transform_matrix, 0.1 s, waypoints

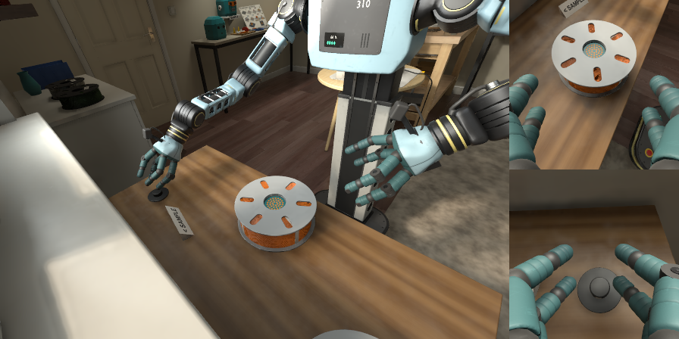R 724 -267 75, 79 0 -61, -1 -100 0, 38, tips 19 -27 131, 19 27 131, -19 27 132, -19 -27 131. L 472 209 179, 37 -69 -62, -88 -48 1, 104, tips 18 60 131, 19 -60 131, -19 -60 131, -19 60 131. Camera 847 344 478, -52 -61 -60, -71 70 -9
right matrix: 0.610 -0.009 0.792 0.724 -0.008 -1.000 -0.004 -0.267 0.792 -0.004 -0.610 0.075; gripper: 0.038; thumb: 0.019 -0.027 0.131; index: 0.019 0.027 0.131; middle: -0.019 0.027 0.132; ring: -0.019 -0.027 0.131
left matrix: 0.301 -0.878 0.372 0.472 -0.539 -0.478 -0.693 0.209 0.786 0.009 -0.618 0.179; gripper: 0.104; thumb: 0.018 0.060 0.131; index: 0.019 -0.060 0.131; middle: -0.019 -0.060 0.131; ring: -0.019 0.060 0.131

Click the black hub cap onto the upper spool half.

right matrix: 0.606 -0.021 0.795 0.729 -0.014 -1.000 -0.016 -0.276 0.795 -0.002 -0.607 0.073; middle: -0.019 0.027 0.131
left matrix: 0.303 -0.874 0.380 0.472 -0.529 -0.486 -0.696 0.209 0.793 0.010 -0.609 0.181; thumb: 0.018 0.061 0.131; index: 0.019 -0.061 0.131; middle: -0.019 -0.059 0.131; ring: -0.019 0.060 0.132
